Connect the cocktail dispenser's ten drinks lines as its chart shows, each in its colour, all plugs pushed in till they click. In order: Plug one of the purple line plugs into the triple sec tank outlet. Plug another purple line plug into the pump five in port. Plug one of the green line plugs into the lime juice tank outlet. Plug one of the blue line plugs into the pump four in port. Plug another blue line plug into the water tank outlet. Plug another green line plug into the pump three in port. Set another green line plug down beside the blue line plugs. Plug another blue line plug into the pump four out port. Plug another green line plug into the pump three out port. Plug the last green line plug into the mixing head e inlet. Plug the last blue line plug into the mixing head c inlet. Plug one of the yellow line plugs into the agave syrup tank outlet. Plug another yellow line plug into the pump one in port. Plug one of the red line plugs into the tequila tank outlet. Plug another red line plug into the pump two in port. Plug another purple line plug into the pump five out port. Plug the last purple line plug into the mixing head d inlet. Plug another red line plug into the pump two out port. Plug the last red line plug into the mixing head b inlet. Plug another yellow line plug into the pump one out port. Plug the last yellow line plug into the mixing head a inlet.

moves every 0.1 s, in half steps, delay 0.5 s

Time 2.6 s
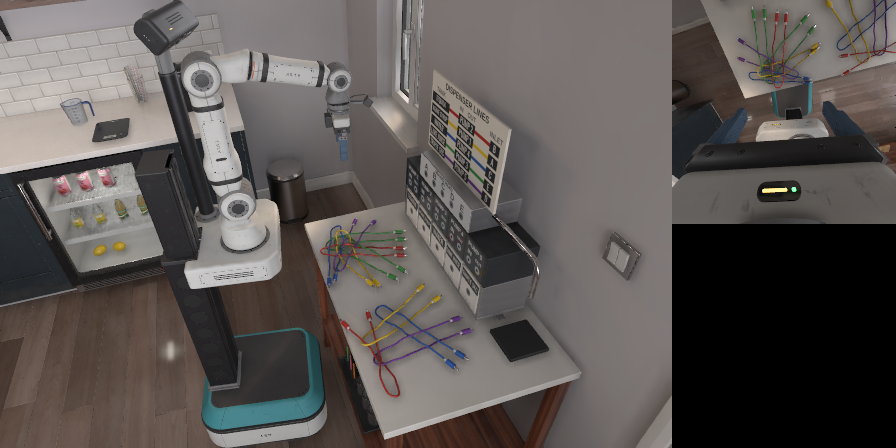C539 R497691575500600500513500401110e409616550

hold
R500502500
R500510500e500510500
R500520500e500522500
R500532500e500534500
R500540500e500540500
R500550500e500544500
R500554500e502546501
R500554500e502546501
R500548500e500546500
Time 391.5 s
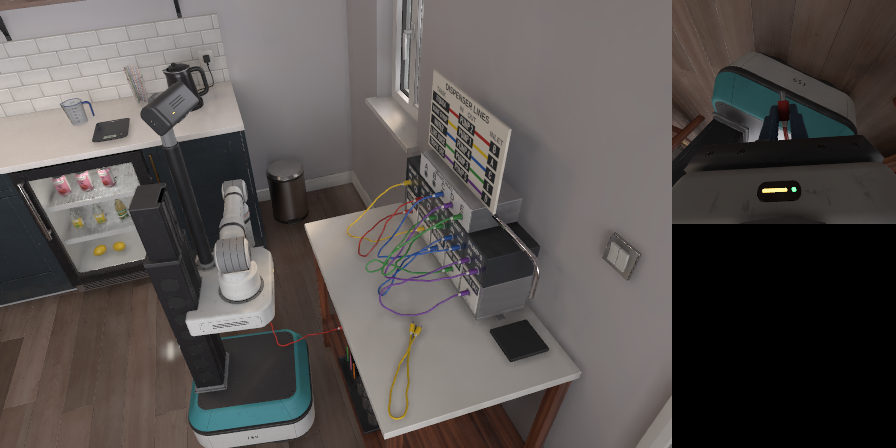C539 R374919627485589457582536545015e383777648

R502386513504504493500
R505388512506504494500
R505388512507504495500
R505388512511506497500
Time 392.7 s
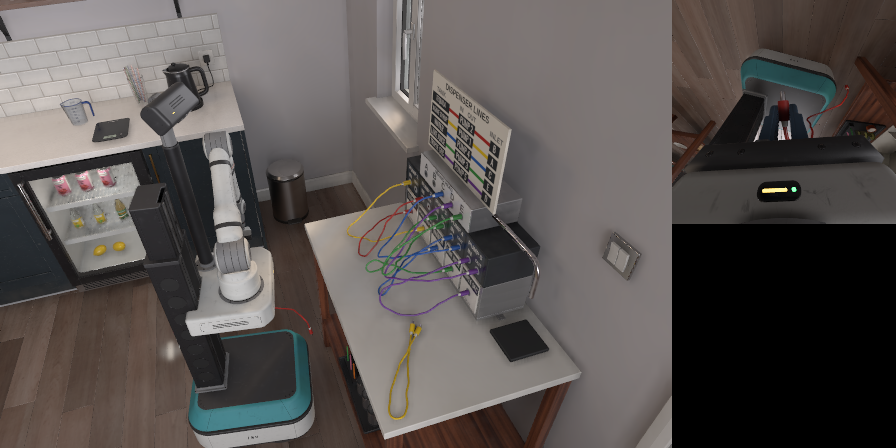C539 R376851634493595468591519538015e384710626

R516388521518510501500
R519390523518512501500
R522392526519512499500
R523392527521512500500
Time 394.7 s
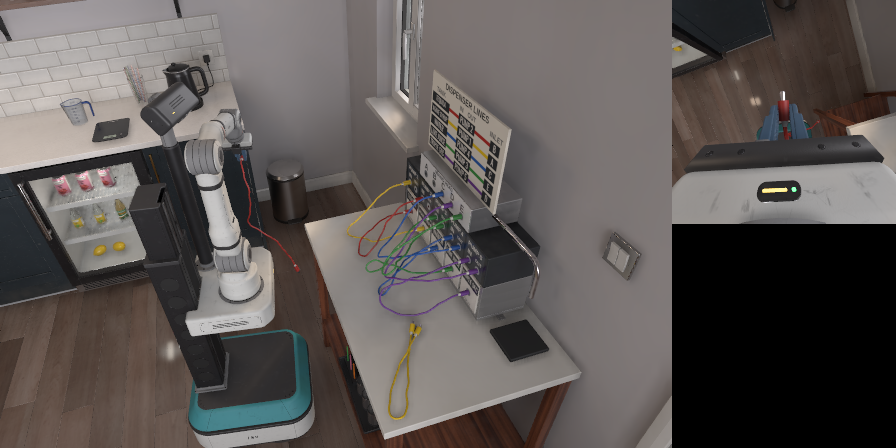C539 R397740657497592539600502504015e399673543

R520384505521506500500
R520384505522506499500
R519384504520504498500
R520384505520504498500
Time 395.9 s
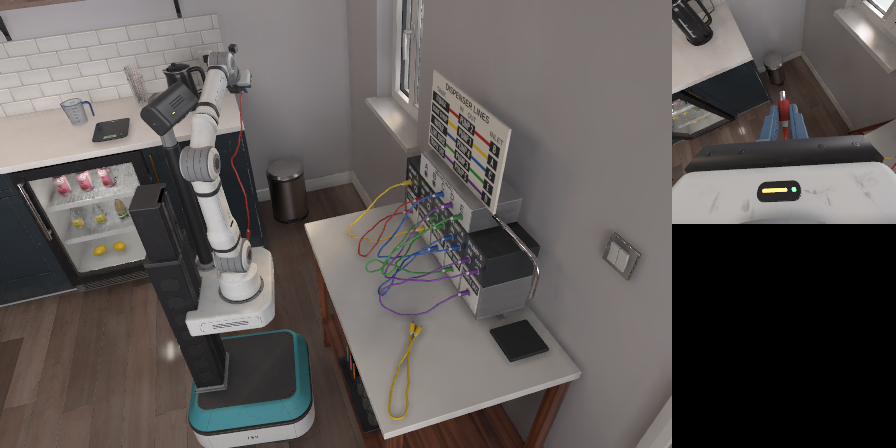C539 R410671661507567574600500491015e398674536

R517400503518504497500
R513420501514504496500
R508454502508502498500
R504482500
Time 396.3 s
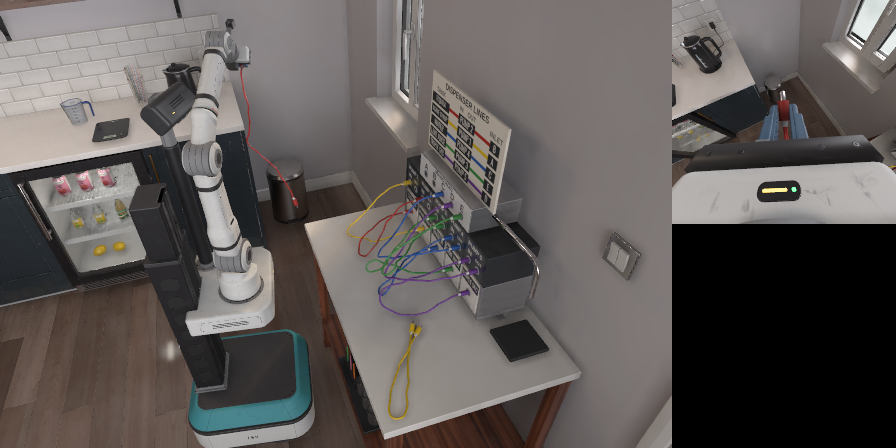C539 R413648662510557582599500488015e398673542

hold
hold
hold
hold
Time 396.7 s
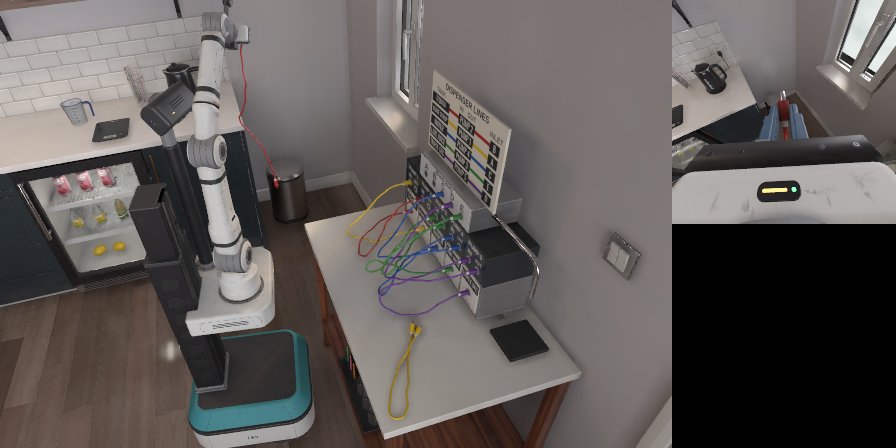C539 R417629662513547587599500485015e399673551

hold
hold
R504500498
R508500493
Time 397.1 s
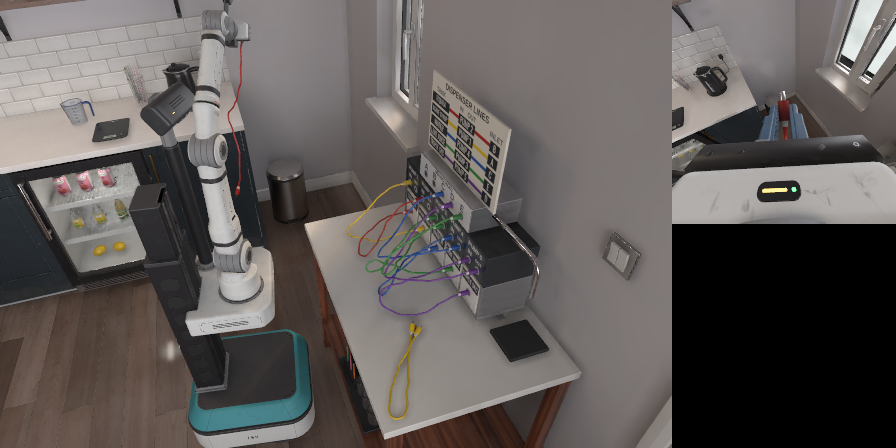C539 R417628662513546588599500485015e399673553

R514498487
R520498481
R527500477
R533500471500502500500
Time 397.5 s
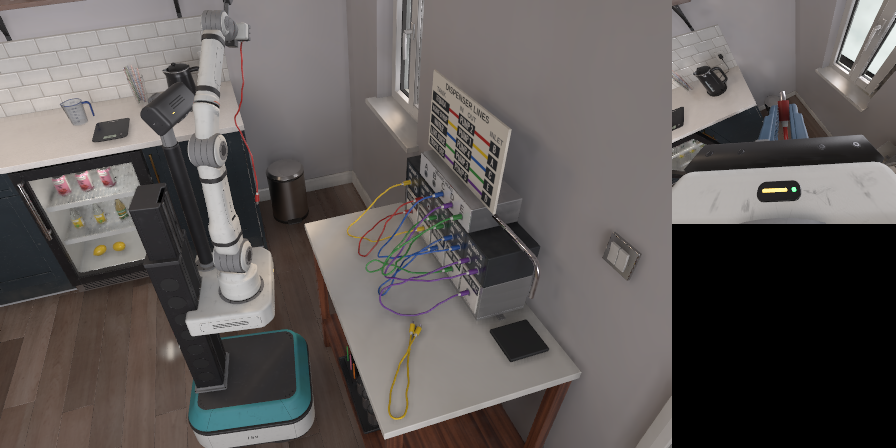C539 R417629662513547588599500485015e399673553

R543498465500512500500
R552496458497522501500
R558494451497530501500
R566494446497532501500
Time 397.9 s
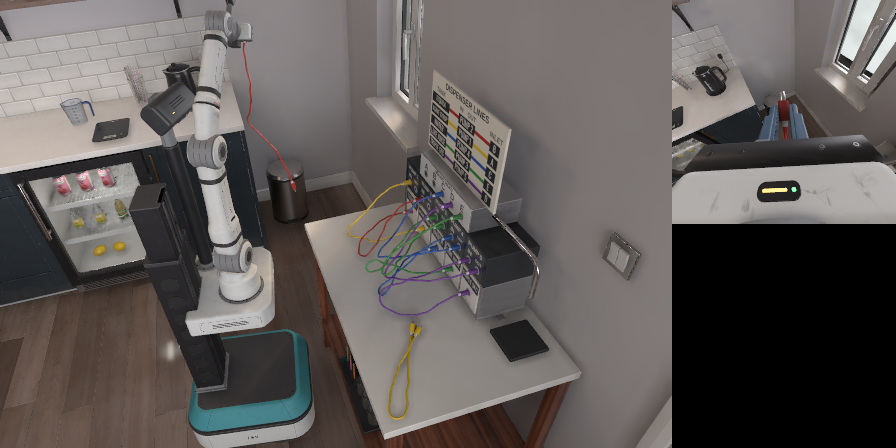C539 R420628660513546588599500485015e399673551

R572494440497534501500
R578494432497536501500
R584494426497536501500
R588494419497536501500
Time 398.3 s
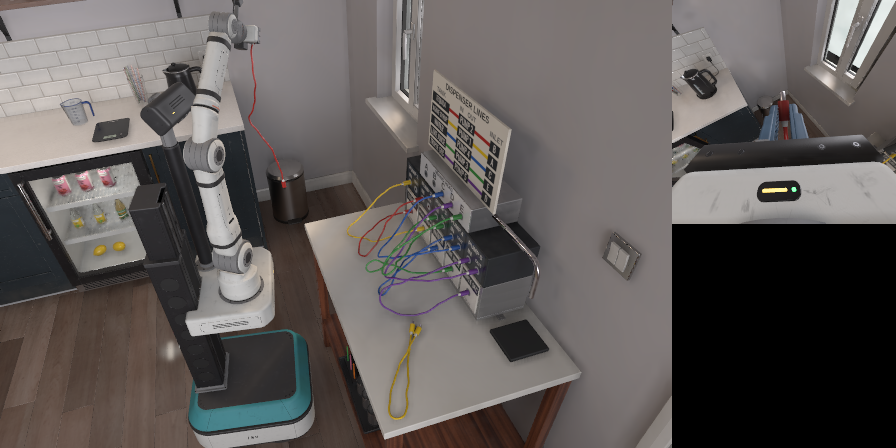C539 R429628652521547586597500476015e398673547

R589494413496536502500
R589494410496536502500
R588496407497536501500
R586496406498538499500
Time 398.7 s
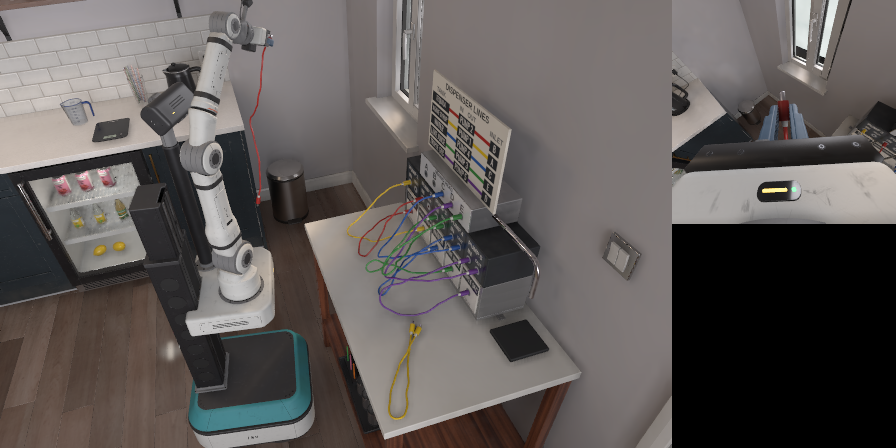C539 R443627640540548578589501454015e397673544

R582496402498538499500
R578496400497538501500
R575498398500538500500
R571498396501538498500
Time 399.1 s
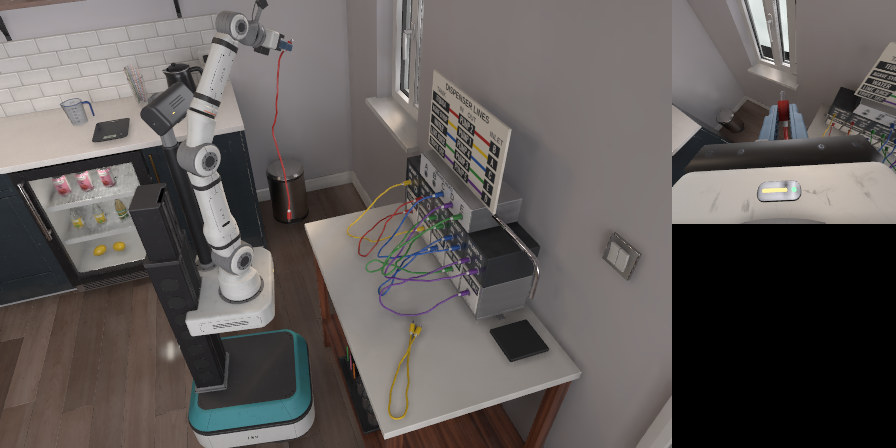C539 R461626622556550566576501434015e395673544

R567498391499536497500
R564498389499536497500
R562502388499538497500
R557500385500538496500
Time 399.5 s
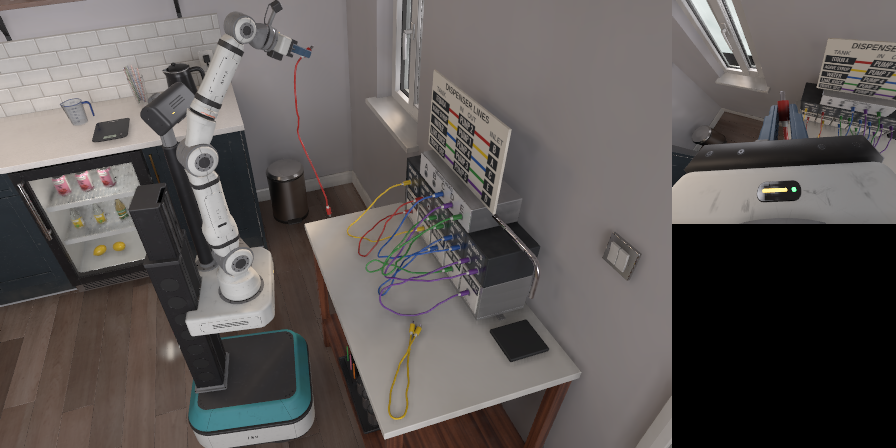C539 R477625603571551549557501418015e394673545

R553500383500536496500
R552504382499536497500
R549506383499536497500
R544508383499534497500
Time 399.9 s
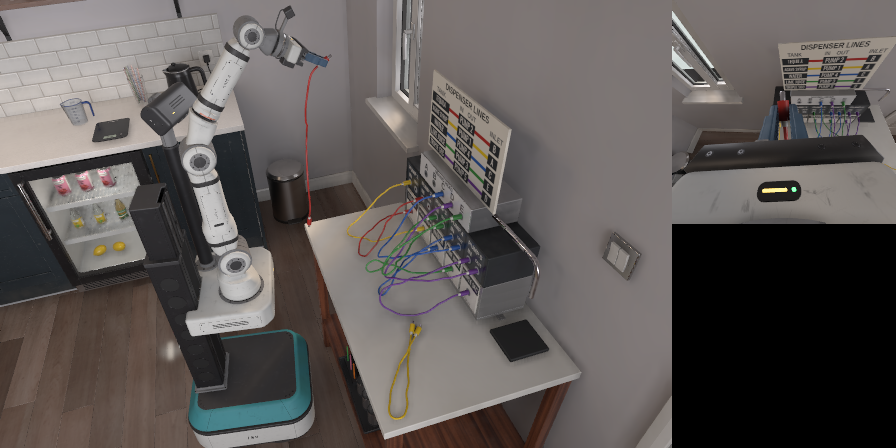C539 R490625581581550531535501406015e393673547

R543512382499532497500
R539514380499532497500
R538516379498530499500
R537520380500528500500
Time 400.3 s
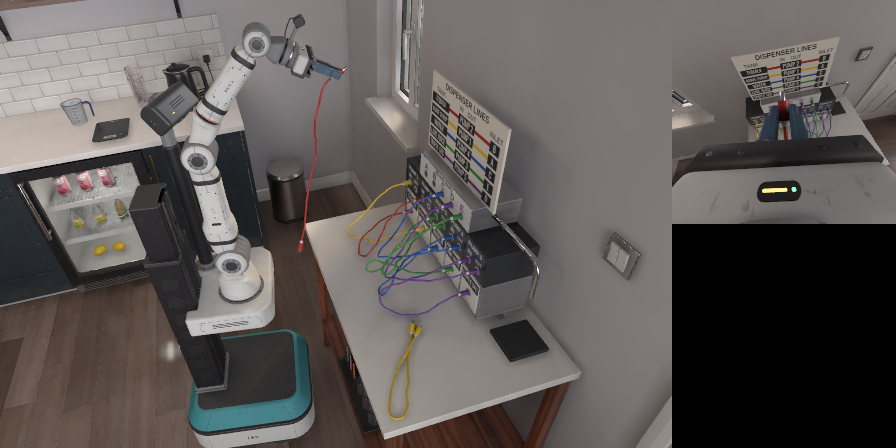C539 R500625558587548510511500401015e394673549

R536522382500526500500
R534524385500526500500
R531524391498526499500
R531528398498526499500
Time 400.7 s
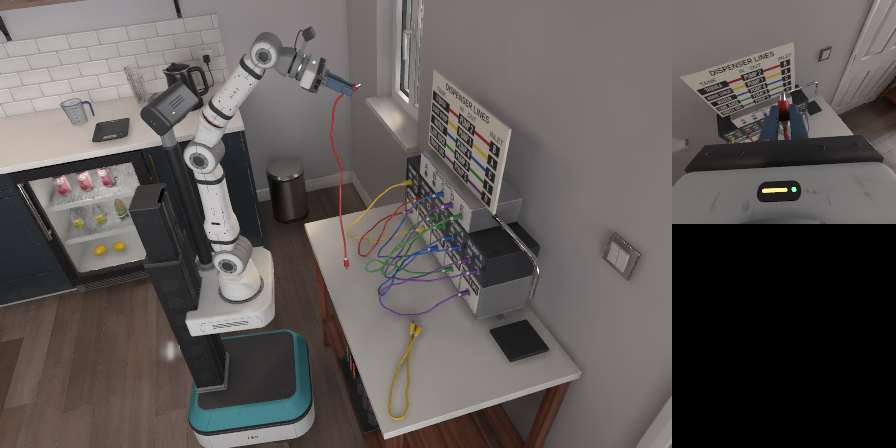C539 R507628535588546491490501401015e398673549

R530528411500524500500
R529532425499524502500
R528544440501522503500
R525560457501520505500
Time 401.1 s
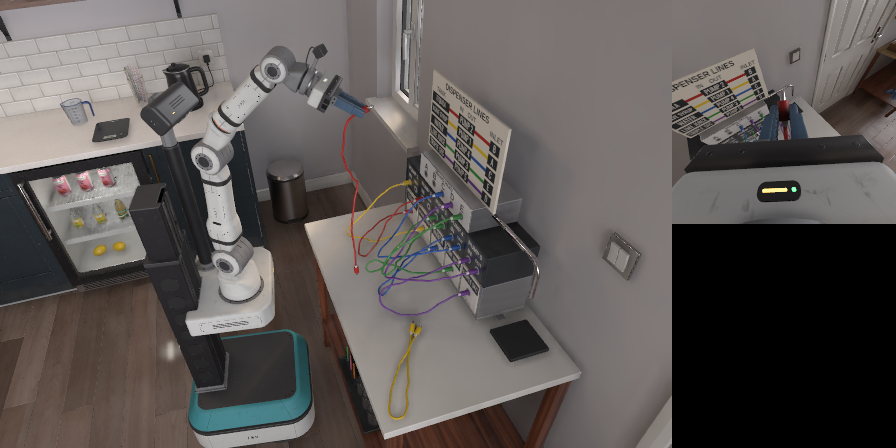C539 R514632511585546476473501404015e404673547

R519580474504512509500
R519596490506502513500
R517600507508492514500
R516596521507486516500
